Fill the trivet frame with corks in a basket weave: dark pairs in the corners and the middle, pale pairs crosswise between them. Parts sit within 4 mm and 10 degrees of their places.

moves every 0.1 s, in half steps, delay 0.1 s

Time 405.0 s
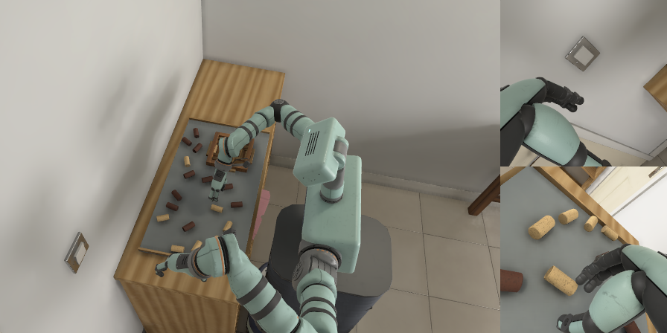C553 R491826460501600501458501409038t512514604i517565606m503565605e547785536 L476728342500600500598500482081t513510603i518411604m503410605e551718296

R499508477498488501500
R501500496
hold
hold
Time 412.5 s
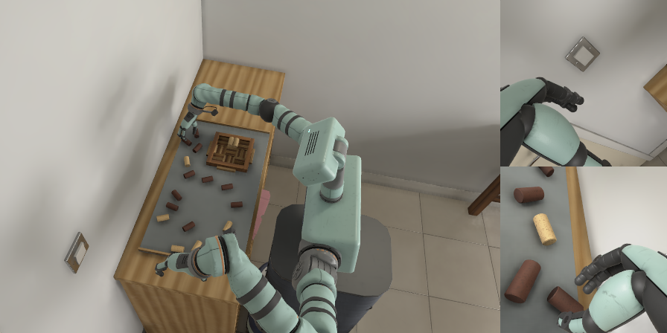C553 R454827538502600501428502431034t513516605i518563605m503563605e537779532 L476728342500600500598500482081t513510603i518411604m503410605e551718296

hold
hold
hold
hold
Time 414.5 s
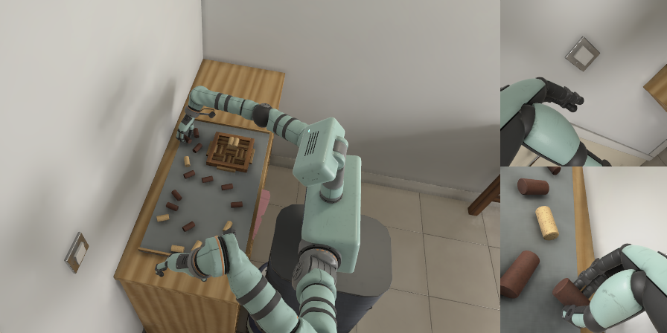C553 R453830537500600500432501427017t513524604i518554605m503555605e533780528 L476728342500600500598500482081t513510603i518411604m503410605e551718296

R578470500517468486500
R597488500522460484500
R608498501526456483500
R608508501528456483500e568478535
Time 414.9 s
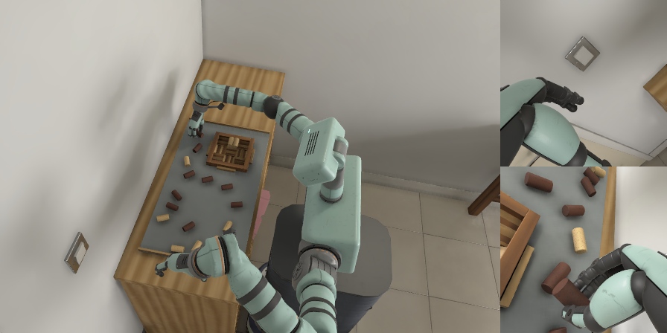C553 R468823538507599515450517415017t513524604i518554605m503554605e545777538 L476728342500600500598500482081t513510603i518411604m503410605e551718296

R601514501527458487500
R578514500520468491500
R550512499513480494500
R523508499505490496500
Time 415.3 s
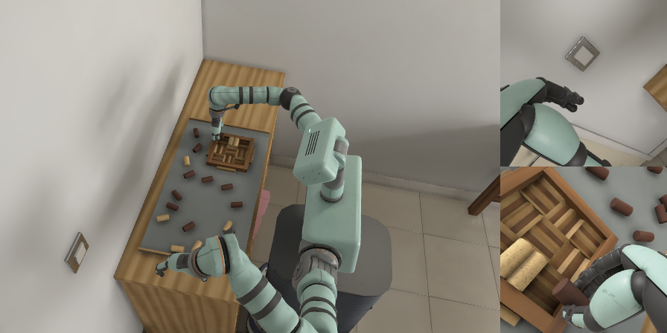C553 R489826540507593537479538410017t513524604i518554605m503554605e560772545 L476728342500600500598500482081t513510603i518411604m503410605e551718296

hold
R502498499
R504496499499500498500
hold
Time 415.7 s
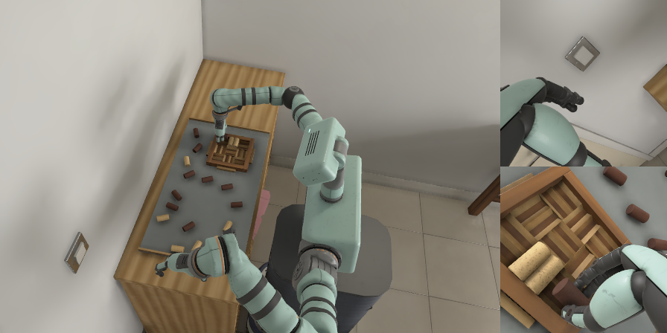C553 R491827540507592540483540410017t513524604i518554605m503554605e562772545 L476728342500600500598500482081t513510603i518411604m503410605e551718296

hold
R503506503497500505500
R506516504494498508500
R506518506
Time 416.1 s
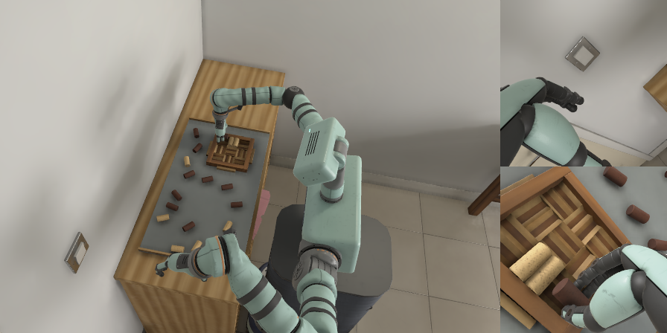C553 R492828540506592539483539410017t513524604i518554605m503554605e562773546 L476728342500600500598500482081t513510603i518411604m503410605e551718296

R504516505499500503500
R503512501
R503506501
R501502502
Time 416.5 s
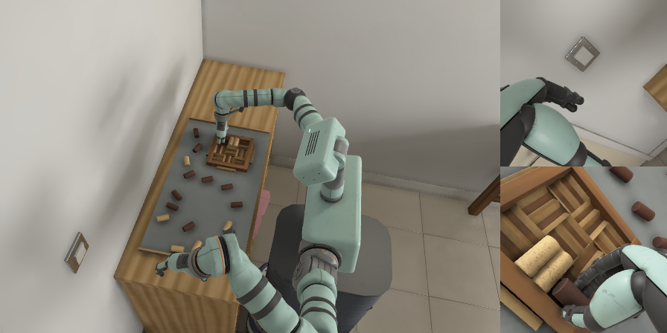C553 R492832541504593537483537409017t513524604i518554605m503554605e564775546 L476728342500600500598500482081t513510603i518411604m503410605e551718296

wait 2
R502498499t500506498i500496499
Rt500502500i500499500m500499500
Rt500499500i500501500m500501500
Rt500499500i500501500m500502500
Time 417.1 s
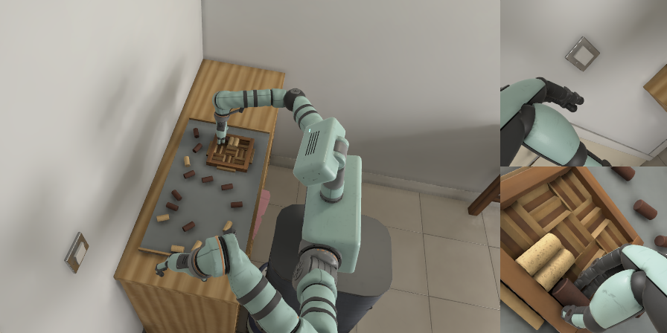C553 R492833542504593537483537409018t513523604i518554605m503554605e563775546 L476728342500600500598500482081t513510603i518411604m503410605e551718296

Rt500499500i500502500m500502500
R502494499t500498500i500503500m500503500
R502484499t500495500i500507500m500506500
R501476497t500492500i500509500m500508500
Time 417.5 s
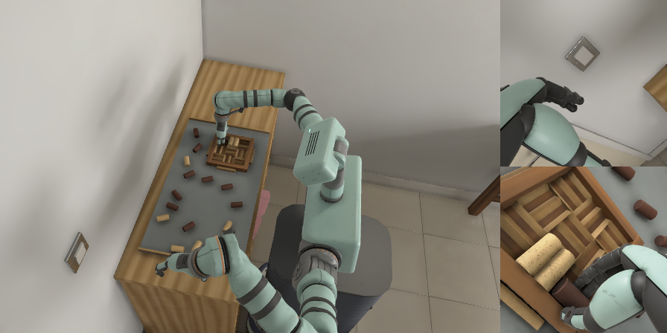C553 R492832542504593537483537409022t513521604i518556605m503557605e563775546 L476728342500600500598500482081t513510603i518411604m503410605e551718296

R498466492500496500500
R489458480498492501500
R471464455496482499500
R452478429493470498500
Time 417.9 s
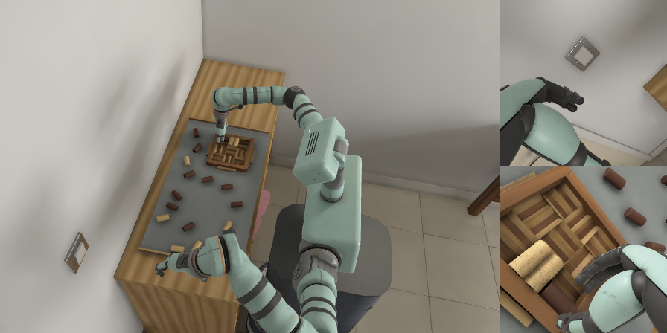C553 R491826540503593537485537408037t513514604i518565605m503564605e562772546 L476728342500600500598500482081t513510603i518411604m503410605e551718296

R440488412491460499500
R433494402491456499500
R429496399491456499500
R431500398491456497500
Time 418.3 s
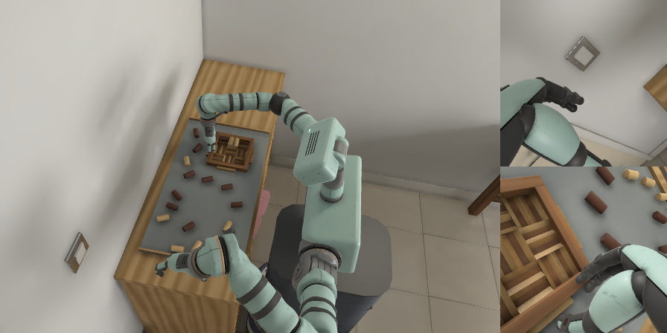C553 R478823521495595530513531406038t513514604i518565605m503565605e546776538 L476728342500600500598500482081t513510603i518411604m503410605e551718296

R435510403491458497500
R439520410493462498500
R455522433495470497500
R474518458497482499500
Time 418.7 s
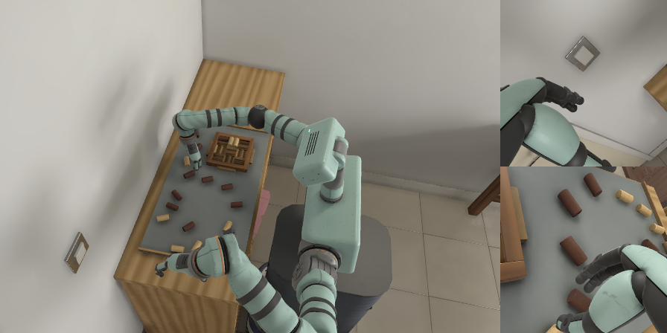C553 R463826499490597521543524413038t513514604i518565605m503565605e526780521 L476728342500600500598500482081t513510603i518411604m503410605e551718296

R490508482498492501500
hold
R504498501
hold
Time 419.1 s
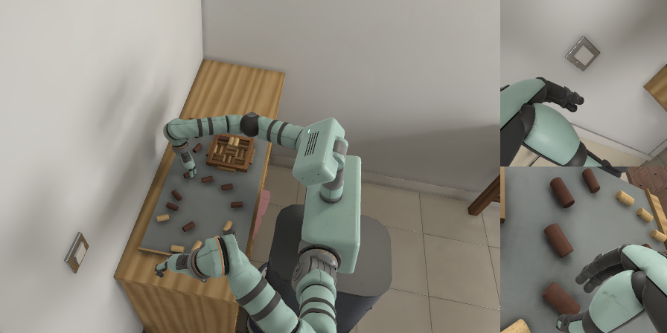C553 R459829493489598519551522417038t513514604i518565605m503565605e521780514 L476728342500600500598500482081t513510603i518411604m503410605e551718296

R503500501t500504500i500498500m500498500
R503514501t500506500i500495500m500495500
R504528501501498502500
R504528501t500505500i500495500m500495500
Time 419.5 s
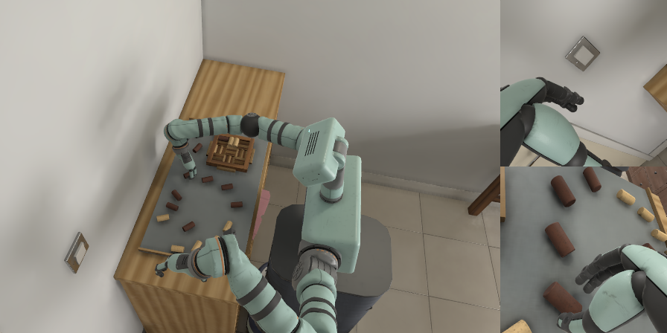C553 R459831493489598519551522417034t513517604i518563605m503563605e521781514 L476728342500600500598500482081t513510603i518411604m503410605e551718296

R503520501t500504500i500495500m500495500
Rt500504500i500495500m500495500
Rt500504500i500495500m500495500
Rt500504500i500495500m500495500
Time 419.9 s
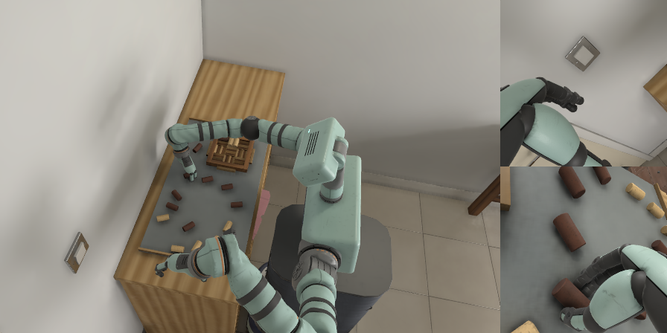C553 R459836493488597519551523417022t513522605i518557605m503556605e521784513 L476728342500600500598500482081t513510603i518411604m503410605e551718296

Rt500499500i500495500m500497500
Rt500504499i500498499m500500499
Rt501509498i499497499m500499499
R503484501t501510497
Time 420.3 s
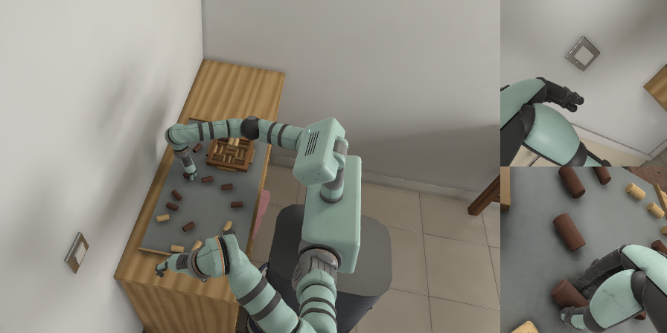C553 R459836493488597519551523417019t513521605i518553606m503554605e521784513 L476728342500600500598500482081t513510603i518411604m503410605e551718296

R504468501t501509498i500495499m500497500
R508454506500504500500t500508498m500496499
R516444516502510499500i500494498
R531454538505520503500
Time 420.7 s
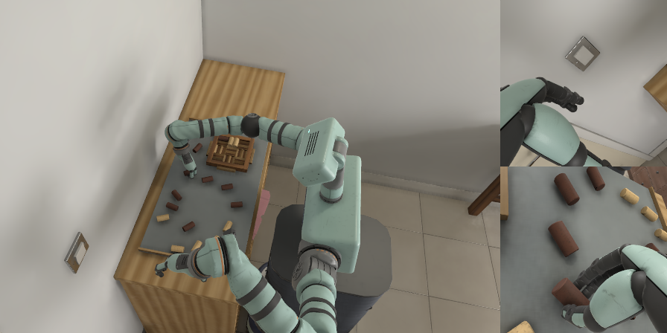C553 R460830493488597519550523417017t513524604i518554606m503554606e522781516 L476728342500600500598500482081t513510603i518411604m503410605e551718296

R549472560508530504500
R562486575508538504500
R567494583509544503500
R569500585511546501500
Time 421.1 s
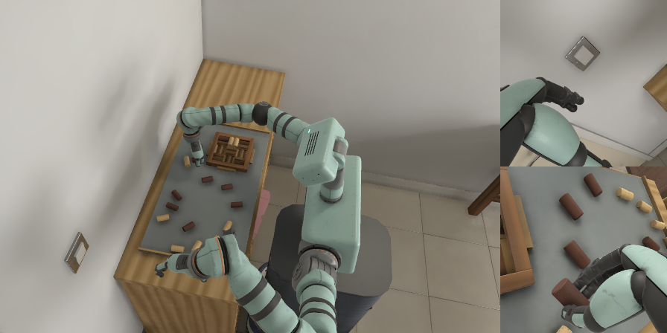C553 R469823506490596527531529409017t513524604i518554605m503554605e534778530 L476728342500600500598500482081t513510603i518411604m503410605e551718296

R569502583511544501500
R566506582510544499500
R560512575510540499500
R546514557508530498500
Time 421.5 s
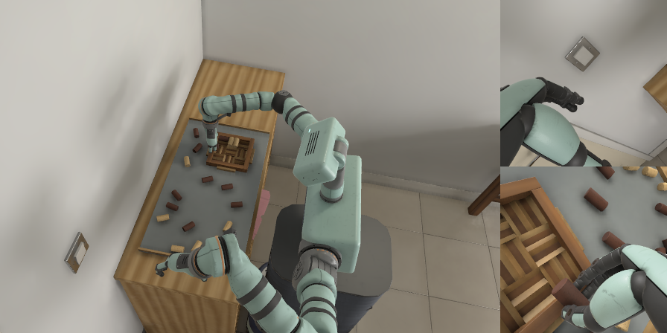C553 R484824525500593537498537407017t513524604i518554605m503554605e553774542 L476728342500600500598500482081t513510603i518411604m503410605e551718296

R528512535506518498500
R513504515504508499500
hold
R502498499500500500500
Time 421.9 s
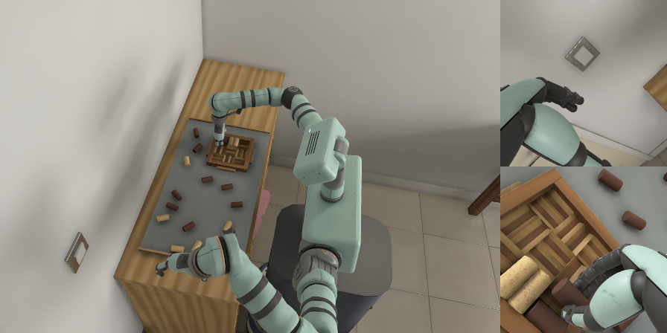C553 R491827534507591540483541410017t513524604i518554605m503554605e560772545 L476728342500600500598500482081t513510603i518411604m503410605e551718296

hold
R502498499
R503506501504498499500
R503514503506496498500
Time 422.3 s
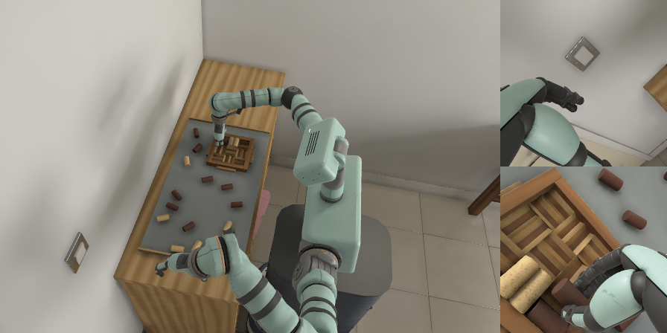C553 R491827535507591541483541410017t513524604i518554605m503554605e561772545 L476728342500600500598500482081t513510603i518411604m503410605e551718296

R503516503504496501500
R503516501
R503510501
R503506501
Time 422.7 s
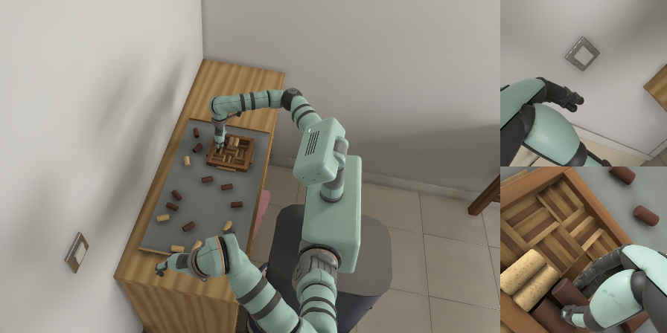C553 R491831535507590543485544411017t513524604i518554605m503554605e560774545 L476728342500600500598500482081t513510603i518411604m503410605e551718296

hold
hold
R500498500
hold
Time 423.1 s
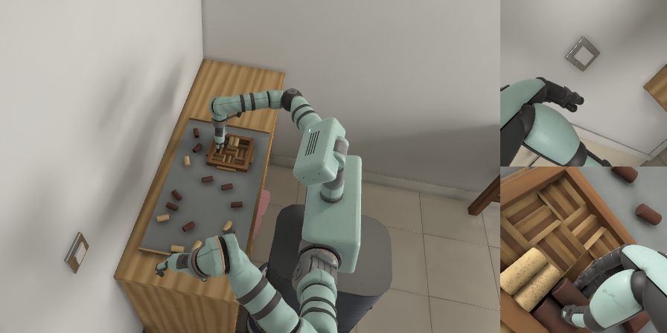C553 R491832536507590543485544411017t513524604i518554605m503554605e560775545 L476728342500600500598500482081t513510603i518411604m503410605e551718296

hold
R502498499t500506499i500496499m500497499
R502500499t500502500i500499500m500499500
Rt500499500i500501500m500501500
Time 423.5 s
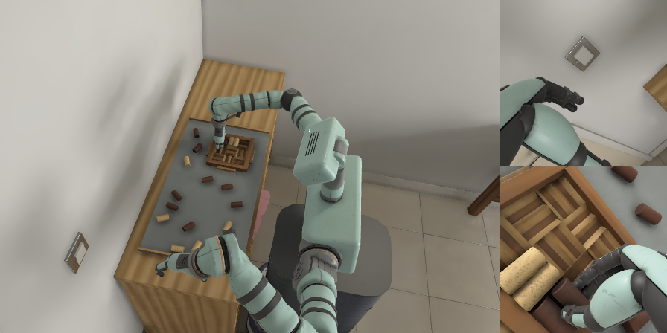C553 R491832536507590543485544411018t513523604i518554605m503554605e560775545 L476728342500600500598500482081t513510603i518411604m503410605e551718296

Rt500499500i500502500m500502500
R503498501t500498500i500503500m500502500
R503494501t500497500i500503500m500503500
R503486501t500494500i500507500m500506500
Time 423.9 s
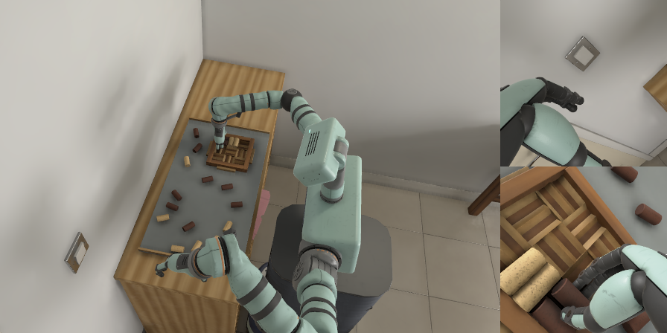C553 R491832535507590543485544411021t513522605i518556605m503556606e560775545 L476728342500600500598500482081t513510603i518411604m503410605e551718296

R501476497t500492500i500509500m500509500
R499466490498496501500
R496458476494492500500
R486464444485486501500
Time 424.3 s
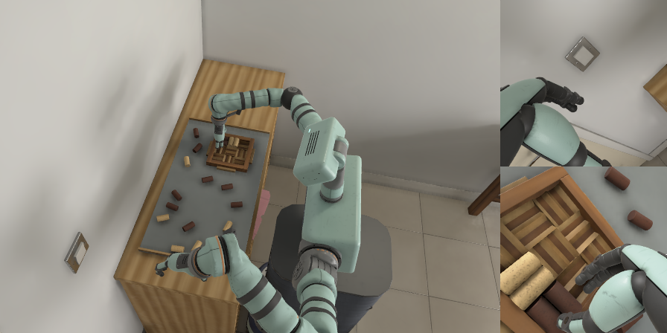C553 R490827534505591542487543410037t512514605i518565605m503565606e560773545 L476728342500600500598500482081t513510603i518411604m503410605e551718296

R475478411475476502500
R468490388467468502500m501500500
R464498377464466499500
R465510379465466497500
